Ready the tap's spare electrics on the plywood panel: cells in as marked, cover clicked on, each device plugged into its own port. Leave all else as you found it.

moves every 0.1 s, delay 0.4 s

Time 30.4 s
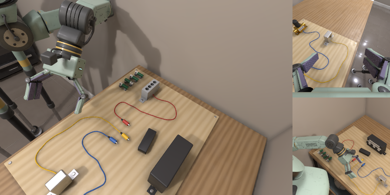C550 R444596319476571433403489523120e455579446

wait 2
R501500502 B499499500
R503500503 B497497500
R504500504 B496495500
R504500506 B495494500
R505500508 B494494500
R506500508 B493493500
R507500509 B492491500
R508500510 B491490500
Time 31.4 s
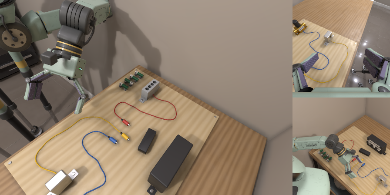C550 R444596319476571433403489523120e453580446

R509500511 B491490500
R509500511 B490489500
R509500512 B490488499
R509500512 B489488499
R510500512 B489488500
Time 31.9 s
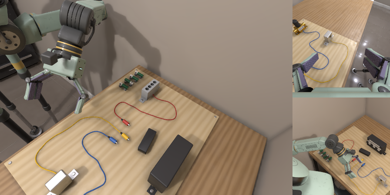C550 R444596319476571433403489523120e446583444

R510500513 B489488500
R509500512 B490489500
R509500512 B490489500
R509500512 B490489500
R508500511 B490490500
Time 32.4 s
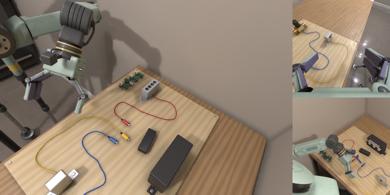C550 R444596319476571433403489523120e437586441

R508500509 B491490500
R507500509 B492491500
R506501508 B493492500
R505500506 B495494500
R504500505 B496495500
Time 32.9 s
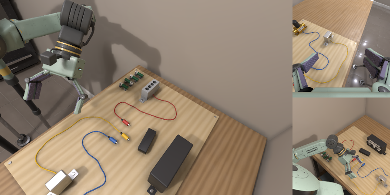C550 R443596319476571433403489524120e429588438

R503500504 B497497500
R502500503 B497498500
hold
hold
hold
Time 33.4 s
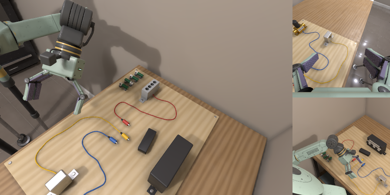C550 R443596318476571434403489523120e425589435

R508500510502495499460
R518499521503489498460
R528498532504483497460
R535498540505478496460
R538498544503475495464
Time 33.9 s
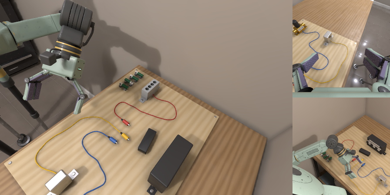C550 R444596319477571434403489523120e425589435

R539498545502474494500
R539499545500475494500
R540500546498474494500
R540500546495475493500
R540500545493475493500
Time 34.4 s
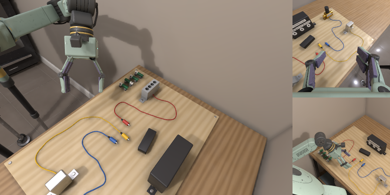C550 R463595341511576436402497480079e407584448

R538500543492477493500
R535500539492480493500
R530500533492483494500
R523500526492487495500
R516501518494491496500
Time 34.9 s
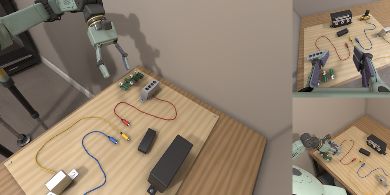C550 R485595365548566442422503438070e391588454

R510501511497494497500
R505500504
hold
hold
hold
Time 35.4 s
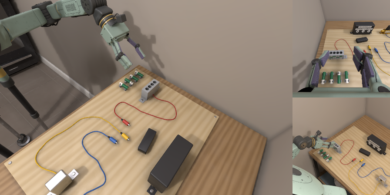C550 R497595378565555448437500422070e386595455

hold
R498506510503500504460
R495514523506500509460
R492523536510500514460
R491529544513500517460
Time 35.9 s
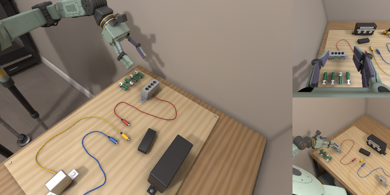C550 R497595378566555448438500422070e386595455

R491530545513500517465
R492531542513499516500
R496531528510499512500
R501529513506500507500
R503523504503500504500
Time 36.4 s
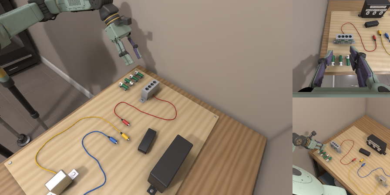C550 R494608397549577460438500422040e384587456

R503515500
R502507499
hold
hold
hold
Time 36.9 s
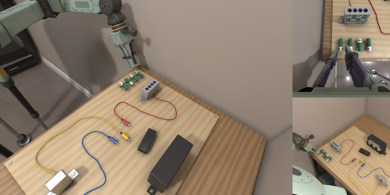C550 R494621405539587469438500422022e387585455

hold
R503506498500500500496
R505512496500499500500
R506514496
R506512496
